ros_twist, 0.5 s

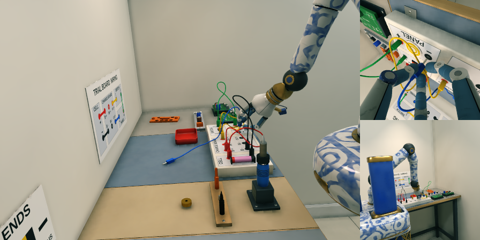R 288 -461 881, 57 -47 -68, 41 87 -26, 14, tips 0 -12 149, 17 10 147, -10 9 149. Base. Camera 483 547 1234, 4 -95 -31, -100 -2 -8

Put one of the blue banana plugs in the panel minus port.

twist: {linear: {x: 0.009, y: -0.003, z: -0.015}, angular: {x: 0.00, y: 0.00, z: 0.00}}
gripper: {position: 0.000}
thumb: {thumb_x: 0.000, thumb_y: 0.000, thumb_z: 0.000}
index: {index_x: 0.000, index_y: 0.000, index_z: 0.000}
middle: {middle_x: 0.000, middle_y: 0.000, middle_z: 0.000}
cmd_vel: {linear: {x: 0.000, y: 0.000}, angular: {z: 0.000}}
